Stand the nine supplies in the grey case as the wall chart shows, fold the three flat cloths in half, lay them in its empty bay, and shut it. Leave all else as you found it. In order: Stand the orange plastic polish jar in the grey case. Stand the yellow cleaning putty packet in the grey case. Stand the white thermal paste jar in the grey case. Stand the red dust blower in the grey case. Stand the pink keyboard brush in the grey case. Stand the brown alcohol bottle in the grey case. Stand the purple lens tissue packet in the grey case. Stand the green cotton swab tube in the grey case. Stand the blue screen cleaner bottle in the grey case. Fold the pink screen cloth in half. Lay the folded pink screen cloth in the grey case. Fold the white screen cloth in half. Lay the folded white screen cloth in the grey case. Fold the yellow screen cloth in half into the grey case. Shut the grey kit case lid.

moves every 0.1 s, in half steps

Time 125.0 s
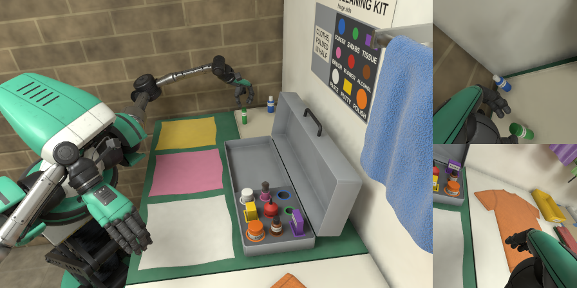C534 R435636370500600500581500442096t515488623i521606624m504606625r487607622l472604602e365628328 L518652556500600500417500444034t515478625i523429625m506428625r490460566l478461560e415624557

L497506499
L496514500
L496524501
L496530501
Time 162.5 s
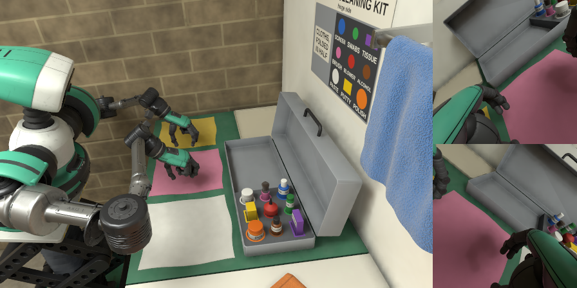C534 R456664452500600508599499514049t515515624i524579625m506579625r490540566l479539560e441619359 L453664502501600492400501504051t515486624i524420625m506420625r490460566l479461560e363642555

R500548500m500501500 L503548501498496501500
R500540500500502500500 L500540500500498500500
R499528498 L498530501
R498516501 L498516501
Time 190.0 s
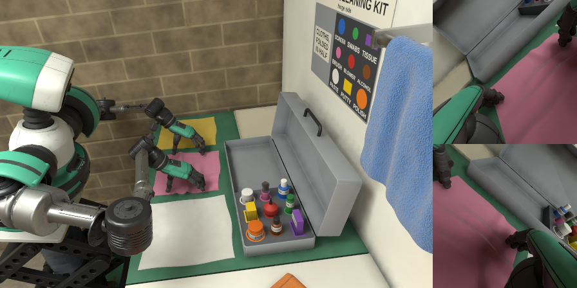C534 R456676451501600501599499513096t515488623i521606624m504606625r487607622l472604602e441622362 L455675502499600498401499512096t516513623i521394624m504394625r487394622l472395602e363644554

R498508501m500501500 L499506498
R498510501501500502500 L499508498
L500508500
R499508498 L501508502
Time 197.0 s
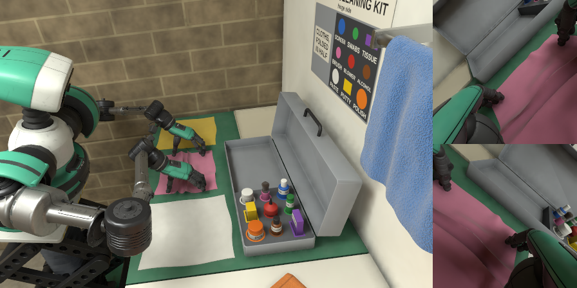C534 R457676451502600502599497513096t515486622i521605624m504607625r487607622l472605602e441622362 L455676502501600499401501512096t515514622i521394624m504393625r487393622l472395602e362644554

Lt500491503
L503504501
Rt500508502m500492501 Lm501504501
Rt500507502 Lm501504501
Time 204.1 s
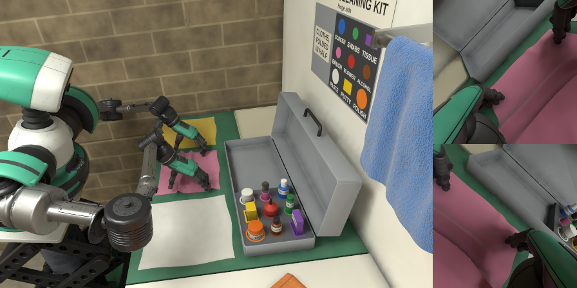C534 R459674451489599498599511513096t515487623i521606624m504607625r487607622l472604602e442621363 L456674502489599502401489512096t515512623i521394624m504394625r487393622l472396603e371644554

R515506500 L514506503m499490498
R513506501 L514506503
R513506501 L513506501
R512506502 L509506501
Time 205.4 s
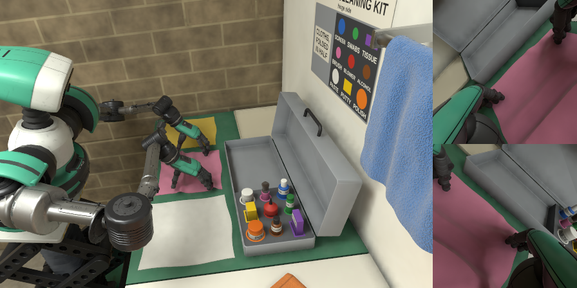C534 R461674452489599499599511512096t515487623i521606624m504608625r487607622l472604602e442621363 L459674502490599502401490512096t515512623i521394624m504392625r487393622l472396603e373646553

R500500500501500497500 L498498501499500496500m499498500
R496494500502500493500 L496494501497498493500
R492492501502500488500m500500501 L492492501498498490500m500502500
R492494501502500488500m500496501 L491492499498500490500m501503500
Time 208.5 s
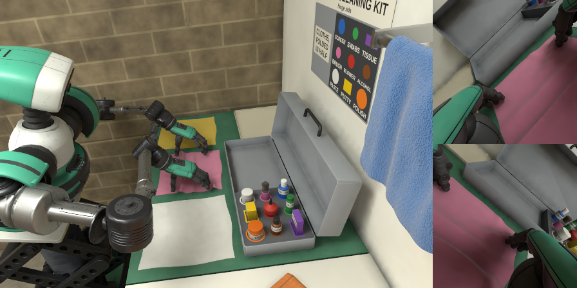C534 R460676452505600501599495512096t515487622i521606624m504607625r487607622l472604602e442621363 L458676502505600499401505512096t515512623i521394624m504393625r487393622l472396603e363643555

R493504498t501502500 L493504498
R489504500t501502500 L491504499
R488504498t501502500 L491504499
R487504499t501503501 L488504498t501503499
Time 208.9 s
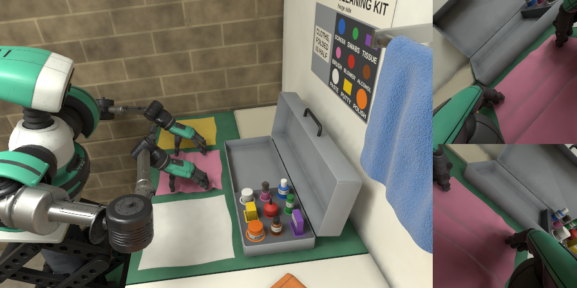C534 R459676452505600501599495512096t515491623i521606624m504607625r487607622l472604602e442621363 L457675502505600499401505511096t514509624i521394624m504393625r487393622l472396603e362643555

R487506499 L488506498t502505498
R487506499 L488506498t502507498
R487506499 L488506498t503508498
R487506499t502496500 L487504499t503509497
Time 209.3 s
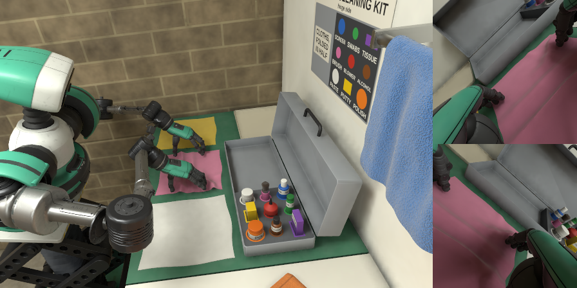C534 R457675451505600501599495512093t515498624i521606624m504607625r487607622l472604602e442621363 L455675502505600499401505512096t514509624i521394624m504393625r487393622l472396603e360642555

R485506500 L487504499
R483506500t502493499 L487504499t503508497
R485506500 L489502500
R485506500t503492498 L491502499t501502499
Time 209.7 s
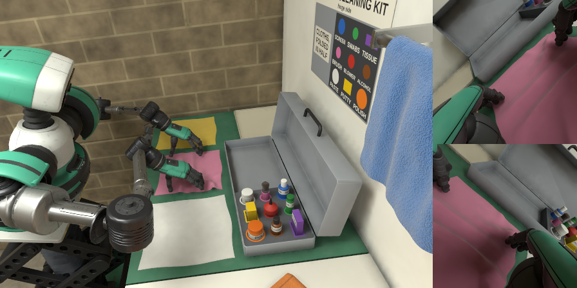C534 R455675451505600501599495512092t515499625i521606624m504607625r487607622l472604602e442621363 L452676502505600499401505512096t517516621i521394624m504393625r487393622l472396603e357642555

R485506500 L491502499t500501500
R485504500 L489504500t499500500
R485504500 L488504498
R485506500 L488506498t500501500
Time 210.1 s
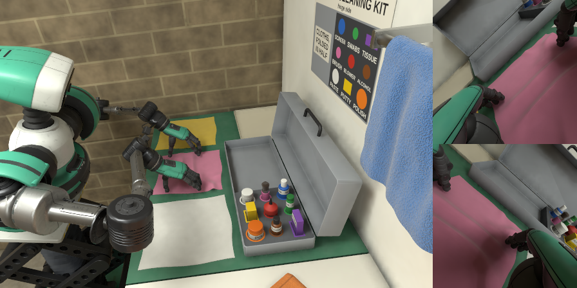C534 R453675451505600501599495512095t517496624i521606624m504606625r487607622l472604602e442622363 L451676501505600499401505512096t515513623i521394624m504393625r487393622l472396603e356643555

R487504499 L489506500
R489506500 L491506499t501503499
Rt500495499
Lt501506498
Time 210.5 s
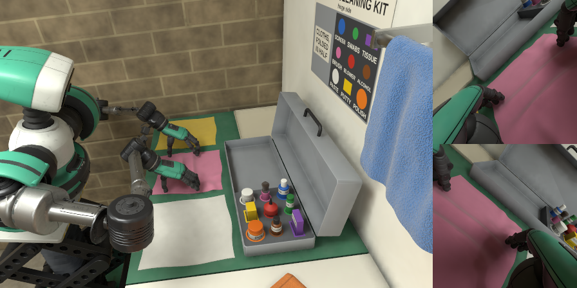C534 R452675451505600501599495512094t517497624i521606624m504606625r487607622l472604602e442622364 L450675501505600499401505512096t515509624i521394624m504393625r487393622l472396603e355643554

Lt501507498
hold
Rt500495499 Lt502507498
Lt502507497
R496504500t499495499 L496506501t502508497
R496498500 L498500501501500497500
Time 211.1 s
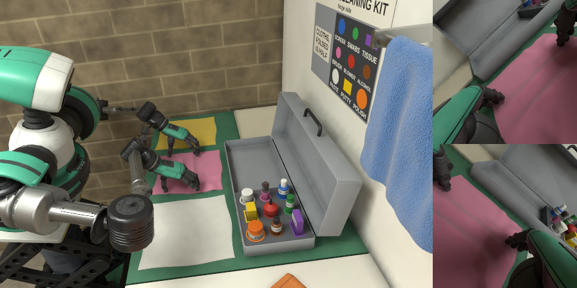C534 R451675451505600501599495512094t517497624i521606624m504606625r487607622l472604602e442622364 L450676501505600499401505512096t516512623i521394624m504393625r487393622l472396603e355643554

R498490501499500496500 L499490498
R504478500 L506478498500502496500
R512470502500500496500t499496500 L511468500t499498501
R523476499t499495500 L522474502499498498500t499496502
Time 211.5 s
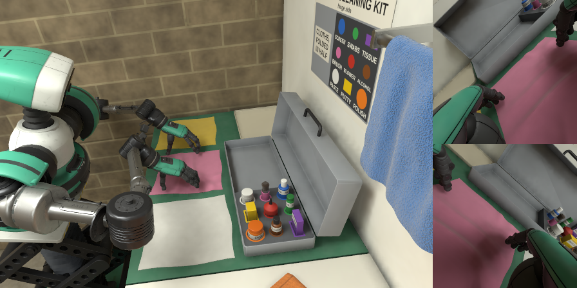C534 R452672451507600501599493512096t516491623i521606624m504606625r487607622l472604602e442620364 L451672501507600499401507512096t516516621i521394624m504393625r487393622l472396603e356642555

R534484499503502501500 L533484502496492501500
R540492499503502503500 L540492503496490501500
R541496501503502503500 L543496505496492501500
R535504501 L536504503496492501500
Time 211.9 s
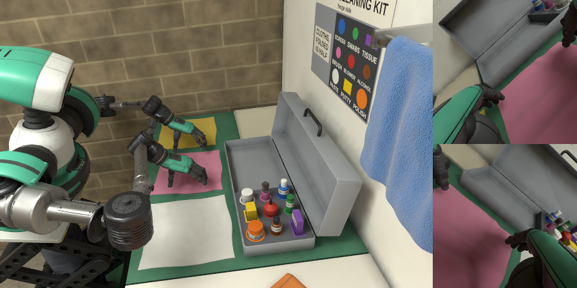C534 R460669451505600502599494511096t515488623i521606624m504606625r487607622l472604602e442618362 L458670502505600498400506507096t516513623i521394624m504393625r487393622l472396603e365640556

R528512500503502501500 L527512502496494501500
R516518498 L515518500498496501500
R506520500502500499500 L506518500
R500514500 L500514500
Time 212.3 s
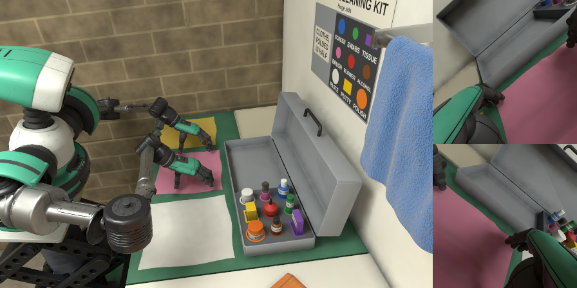C534 R464673451505600503599495510096t515488623i521606624m504606625r487607622l472604602e442620361 L462673502505600496400505503096t516513623i521394624m504393625r487393622l472396603e368643554

R498506501
hold
hold
hold
R500502500 L500500500
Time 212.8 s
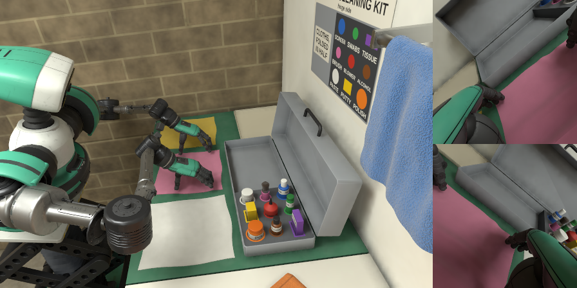C534 R464673451505600504599494511096t515488623i521606624m504606625r487607622l472604602e442620361 L462674502505600496400505503096t516513623i521394624m504393625r487393622l472396603e367644554

R500504500 L500504500
R500506500 L500506500
R500506500 L500506500
R500506500 L499504498
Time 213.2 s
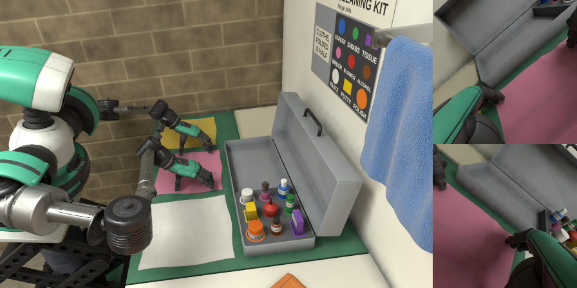C534 R464675451505600504599494510096t515488623i521606624m504606625r487607622l472604602e441621361 L462675502505600496400505503096t516513623i521394624m504393625r487393622l472396603e367644554

R500506500 L499506498
R498506501 L500506500
R498506501 L500506500
R500508500 L500504500
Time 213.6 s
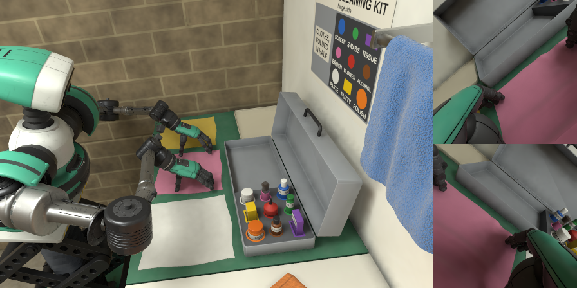C534 R464675451505600504599494510096t515488623i521606624m504606625r487607622l472604602e441621361 L462676502505600496400505503096t515513623i521394624m504393625r487393622l472396603e367644554

L500506500t499499500
R497506499
hold
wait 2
Rt501500500 Lt499498501
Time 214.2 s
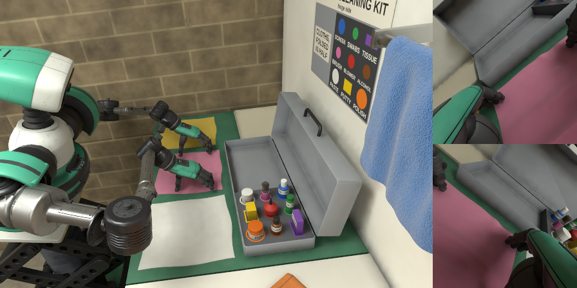C534 R464675451505600504599495510096t515488623i521606624m504606625r487607622l472604602e441621361 L462676502504600496400504503096t515513622i521394624m504393625r487393622l472396603e367644554

hold
Rt500505501i500492501m500494500r500494500l500496502 Lt500488502i500505501m500506500r500505500l500504502
Rt500511501i500486501m500488500r500489500l501492504 Lt500486502i500511501m500512500r500511500l500509504
Rt500516501i500486500m500488500r500489500 Li500513500m500513500r500511499l500510505
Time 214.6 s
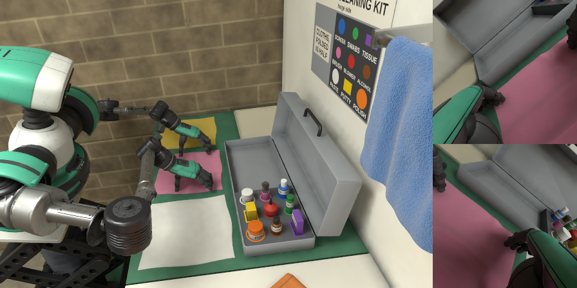C534 R463675451504600504599495511094t515489623i521596626m504600625r487600622l472600605e441621361 L462676502504600496400504503094t515510623i521401625m504400625r487399622l473403606e367644554

Rt500517501i500489500m500488500r500489500l500495503 Lt500498501i500512500m500513500r500510499l500510503
Rt501501501i500489500m500488500r500489500l500494503 Li500512500m500512500r500512500
Ri500494500m500488500r500489500l500492503 Lt500496501i500501501m500503501r500508500
Ri500495500m500495500r500496500l500489502 Lt500486501i500503500m500499500r500505500
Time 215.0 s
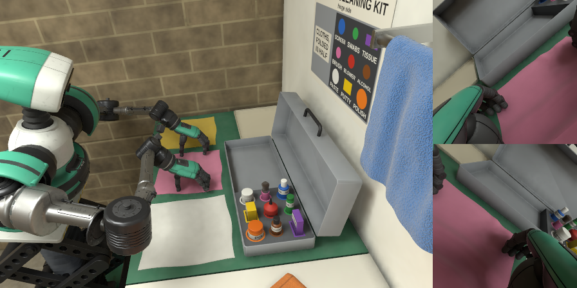C534 R464675451504600504599495510074t515495624i521582625m504584625r487586622l472591608e441621361 L462676502504600496400504503079t515509624i521414626m504414625r487414622l473413609e367644554

R500504500t500502500i500499500m500501500r500495500l500493501 Lt500472502i500508500m500501500r500502500l500501500
Rt500516502i500494500m500499500r500494500l500493500 Lt501459500i500516499m500507499
Rt500502500i500499500m500497500r500498500l500499500 Lt502458497i500515498m500509499r500503500l500502500
Rt500503500m500497500r500500499 L507506502t500506499i500497500m500501500l500502500
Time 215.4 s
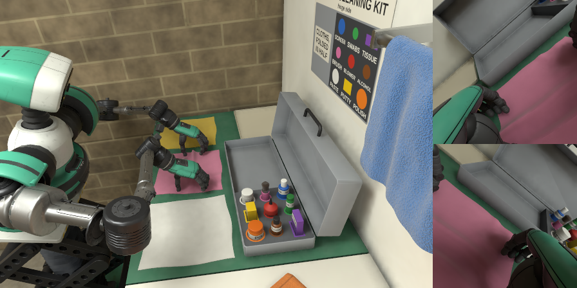C534 R463675451505600504599495511068t515497625i521578625m504582625r487580622l472582610e441621361 L461675502504600496400504503044t515483625i521428625m504419625r487416621l473415609e367644554

R506506500t501514501i500494499m500497499r500496500l500496500 Lt500503499i500507500m500507500r500505500l500505500
Rt500503500i500501500m500499500r500501500l500500499 Lt500508500i500492501m500500501r500502500l500502500
Rt500508501i500498500m500499500r500499500l500499500 L497506499t500505499
Rt501522501i500493499m500495499r500495500l500496500 Lt500505499
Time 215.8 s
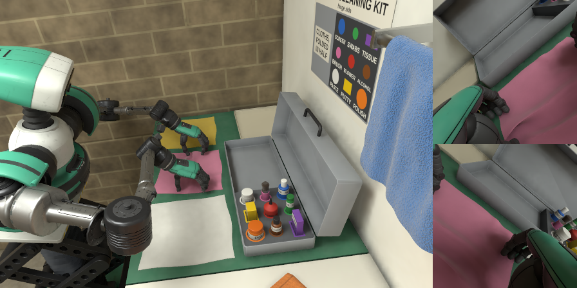C534 R463675451504600504599495511068t515496624i521578625m504580625r487580622l472581609e441621361 L462675502505600497400505503047t515483624i521423626m504421625r487420621l473418609e368644554

Rt500513502i500494500m500498500r500497500l500497500 Lt500506500
Rt501527500i500490498m500495499r500495500l500495500 Lt500507500
Rt501511501i500498500m500499501r500501500l500501500
Rt501524499i500493498m500495499r500495500l500496500 L500506500t500507501
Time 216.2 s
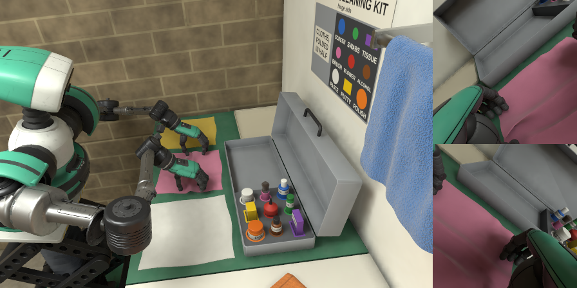C534 R463675451504600504599496511052t515504625i521567624m504575624r487575622l472576609e441621361 L462676502505600496400505503050t515485624i521420626m504420626r487420621l473418609e367644554

R504504499t501508500i500498500m500498500r500502500l500502500
Rt501520499i500493499m500496499r500496500l500496500 L500508500
Rt500505499i500516502m500508501r500508500l501507500 L500508500t500507500
Rt500505499
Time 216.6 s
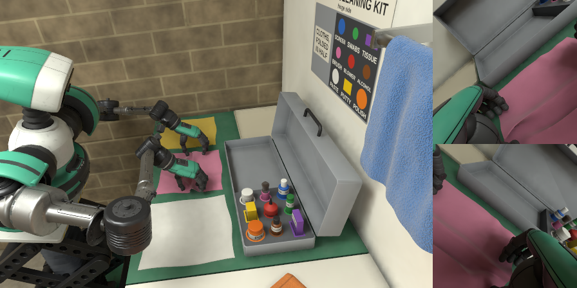C534 R463675451504600504599495511043t515513625i521567624m504573624r487574622l472576610e441621361 L462675502505600497400505503051t515486624i521420626m504420626r487420621l473418609e367644554

R504504500i500514501
Rl500502500 L498506501t500507500
Rt500504500
R502506499t500505500
hold
Rt500506500
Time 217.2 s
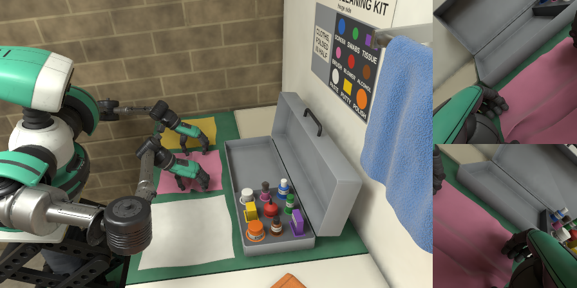C534 R463675451505600504599495511054t515511624i521581625m504580625r487581622l473583610e441621361 L462675502505600496400505503051t515486624i521420626m504420626r487420621l473418609e367644554

Rt500507500
R502504499
Rt500507500 Lt499508501
Rt500507500 L500508500
R504506500
Rt500507500 L498508501
Rt500508500
L498506501
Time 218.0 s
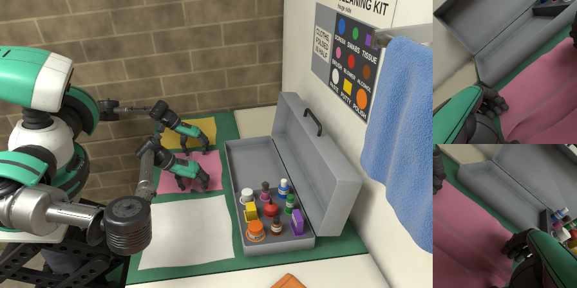C534 R463675451504600504599495511054t515512625i521581625m504580625r487581622l473583610e441621361 L462675502505600496400505503052t515487625i521420626m504420626r487420621l473418609e367644554

R504504499 Lt499508500
Rt501509500 Lt499508499
L500508500
hold
hold
L498506501
Rt501508499 Lt500506500
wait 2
Rt500506499
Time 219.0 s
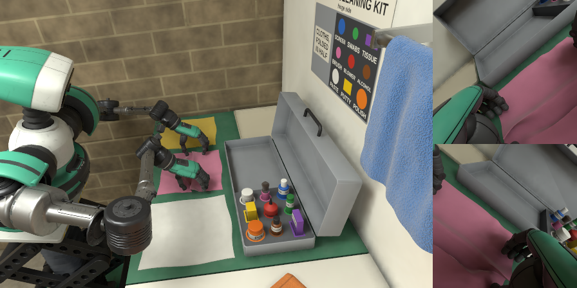C534 R464675451505600504599495511050t515516624i521581625m504580625r487581622l473583610e441621361 L462675502505600496400505503053t515488624i521420626m504420626r487420621l473418609e367644554

Rt500505499
Rt500504499 Lt500505501
R500504500t500502500i500497500m500498500r500497500l500499500 Lt500500501i500503500m500503500r500503500l500503500
Rt500500501i500492500m500492500r500492500l500493500 L496506500t500493501i500509500m500509500r500508500l500508500
R497504499t500499500i500488500m500488500r500488500l500489500 L493506498t500489500i500512500m500512500r500512500l500512500
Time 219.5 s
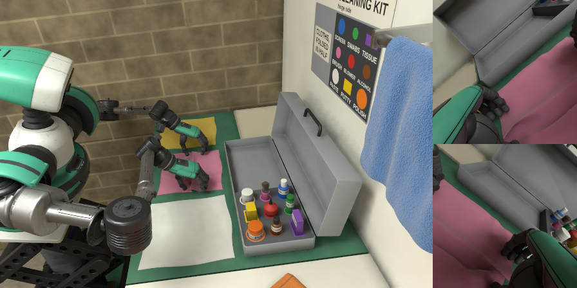C534 R463675451505600504599495511043t515517624i521575625m504575625r487575622l473578610e441621361 L462675502505600496400505503043t515485625i521426626m504426626r487425622l473424609e367644554

R496504500t500499500i500492500m500492500r500492500l500494500 Lt500488500i500506500m500506500r500510500l500506500
R494506500t500510499i500498500m500501500l500496500 L496506500t501489500i500505500m500505500r500505500l500505500
R494504500t500500501i500499500m500499500r500498500 L496506500t501490498i500506499m500503499r500507500l500507500
R496506500t500502501i500497500m500496500r500497500l500496500 L496506500t501497499i500503500m500503500r500501500l500502500
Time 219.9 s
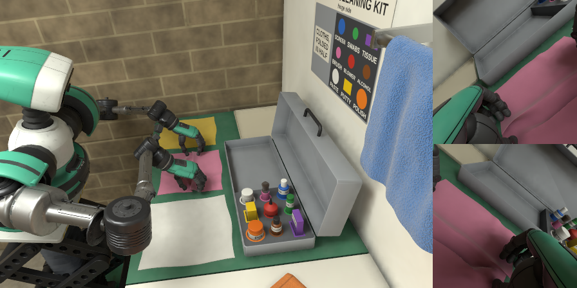C534 R462675451505600504599494511033t515522624i521569625m504570625r487569622l472572610e441621361 L460675502504600497400504503029t514478625i521435625m504433625r487435622l472433609e366643554

R496506500t500503501 L496506501t502489498i500504499m500502499r500504500l500505500
R493506498t500504500 L496504500t502484497i500505498m500503499r500503500
R493508498t501502500l500498500 L496504500t502481496i500507498m500504499
Rt501512497i500493498m500496499r500494500l500493500 L496504500r500502500l500502500
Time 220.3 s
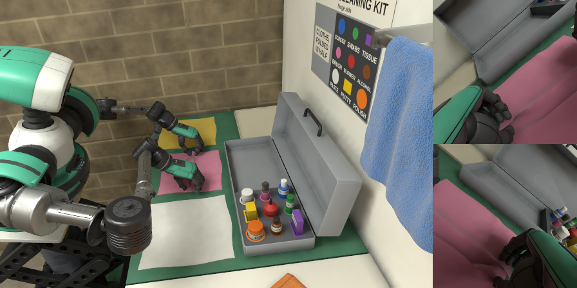C534 R461675451505600504599494511025t515526624i521566625m504566625r487566622l472568610e441621361 L459676502505600496400505503008t516462621i521441623m504436624r487438622l472436609e365643555

R497506499t502521494i500488497m500494498 Lt500497500i500502500r500503500l500503500
Ri500489497m500494498 Lt500503502i500500501m500502500r500503500l500503500
Rt501510497i500495499r500497500l500497500 Lt499505502i500499501r500503500l500503500
Rt500500501i500498500m500498500r500497500l500497500 Lt499505501r500503500l500502500
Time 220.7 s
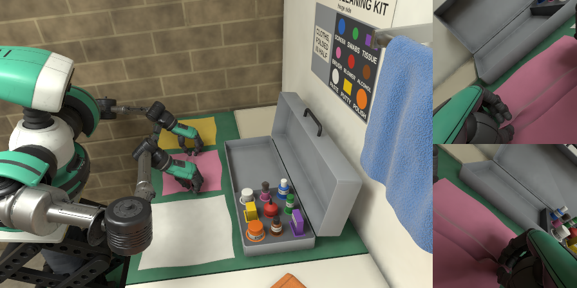C534 R461676451505600504599494510004t516540621i521558623m504560623r487560622l472562610e441621361 L459676502505600496400505503010t516463623i521441624m504437625r487442622l472440609e364643555

Rt500497502i500499501m500500501r500497500 Ll500502500
Rt500495502i500500501r500497500l500498500 Lt500503501m500502500
Rt500497502m500499501r500497500l500497500
Rt501508497i499494498m500496499 Lt501492498i500505499m500504499
Rt502520492i499488496m500493498r500498500 L500504500t502481493i499511497m500507498
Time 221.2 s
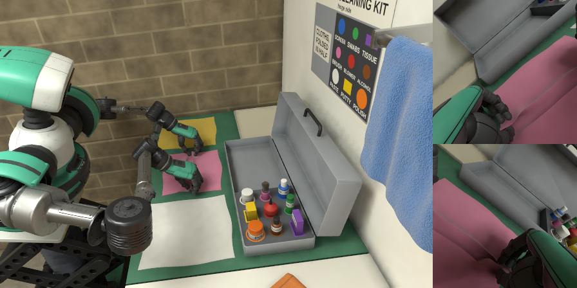C534 R461676451505600504599494510006t516538622i521558624m504559624r487556622l472558610e441621361 L459676502505600496400505503009t516464623i521442624m504438625r487443622l472441609e364642555

R500504500t503525488i499485494m500491497l500499500 L500504500t503473487i499515494m500510496r500501500l500501500
R500504500i499485494r500498500l500498500 Li499514494r500502500l500502500
Rt503522489m501493497r500498500 Lt503478489i499515494m500505498
Ri499484494m501493497l501498500
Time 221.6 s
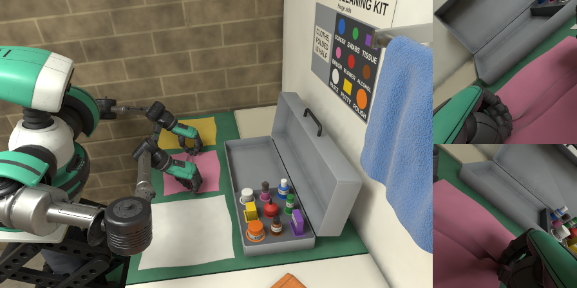C534 R461676451506600504599494511000t516542621i520557624m504556624r487554622l472556610e441621362 L459676502505600496400505503000t516457621i520443624m504445622r487445622l472443609e364643555

Rt503523489m501492497r500498500 Li500516494m501505499r500502500l500501500
Ri500483494m500492497l500498500 Lt503479489i500517494l500502500
R499506498 Lt503478489m501506498
R499506498t504524488i501482493m500491497r500499500 L498504501i499518493m500506498r500501500
Rt504525488r500498500l500499500 Lt503477489m500506498r500502500l501501500
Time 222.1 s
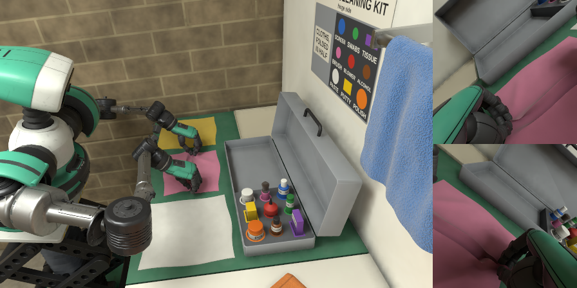C534 R461676451506600504599494510000t516542622i521556625m504555625r487551622l472553610e441621361 L459675502505600496400506503000t516456621i521443625m504445624r487447622l472445609e364643555

R499504498 Lt503477488m500507498l501502500
Ri498481492m501491496l500498500 Lt503477488i499519492
Rt503525487m501490496r500499500 Li498519493m500507497r500501500
Ll500501500
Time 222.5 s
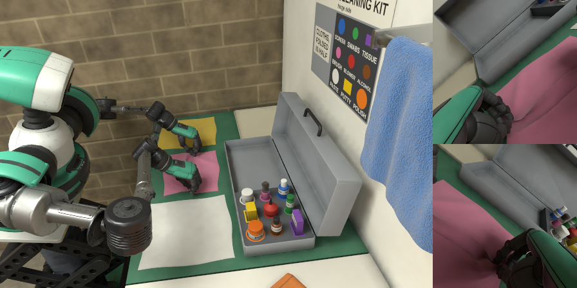C534 R461676451506600504599494510000t517543622i529553625m504554625r487550622l472551610e441621361 L459676502505600496400505503000t514453620i520443625m504446624r487449622l473447609e364643555

Rt502525487i491485493r500499500 Li496519492r500501500
Rt502526487l501499500 Li501520492m501507497r500501500l500501500
Ri494483493 Lt506478489
Ri500481492m501490496
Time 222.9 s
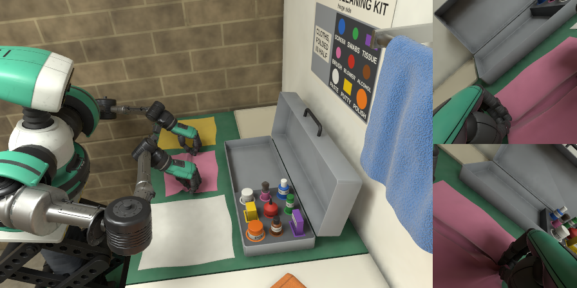C534 R461675451506600504599494511000t512543622i519555625m503555625r487549622l473550610e441621361 L459676502505600496400505503000t514453621i519443626m503446624r487450622l473448609e364643555

Rr500499500 Lr500501500l500501500
R502500499 L500498500i500521491m501508496
R502494499i502480492 L500492500m501509496
R502484499 L500484500t504478488r500501500l500501500
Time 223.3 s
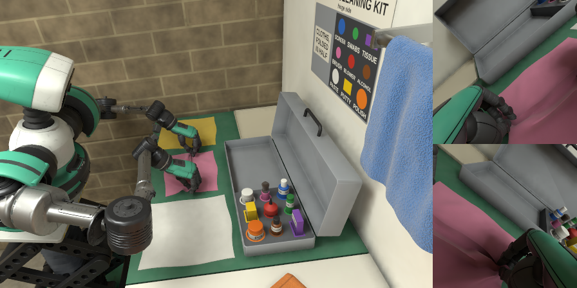C534 R461675451505600504599494511000t513543622i523554626m503555626r487548622l473550610e441621361 L459675502505600496400505503000t516452621i528448625m504447625r487451622l473449609e364642555

R502474499501500502500t507527487m502489495l500499500 L500474500i492516492
R502470499r500499500 L500468500t503478488i491515493
R502470499m502488494 L500468500501500502500
R504470500t505526486 L501470502i496518492
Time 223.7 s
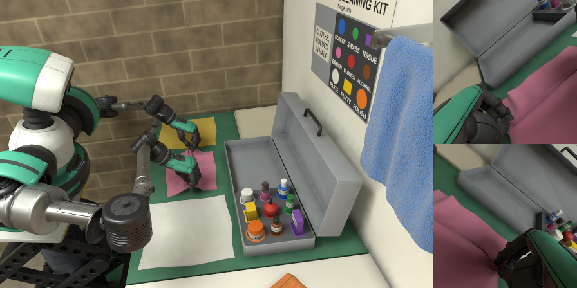C534 R461669451505600504599495510000t515544622i526552626m504555626r487547622l473549610e442618361 L459669502504600497400504503000t513451620i523446626m503447625r487452622l472450609e366641556

R504470500 L501472502m501509496
R502470499499500503500 L500472500r500501500
R502472499 L500470500l500501500
R502476499 L500476500
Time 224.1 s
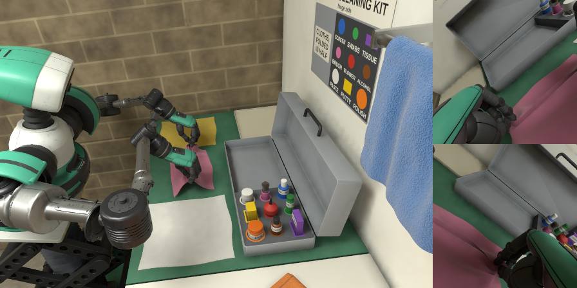C534 R462663451503600504599496510000t515544622i526552626m505555626r487547622l473549610e442616361 L459663502504600497400504503000t515451620i527448625m503446625r487453622l472450609e368639556

R502482499 L500482500
L500490500
hold
hold
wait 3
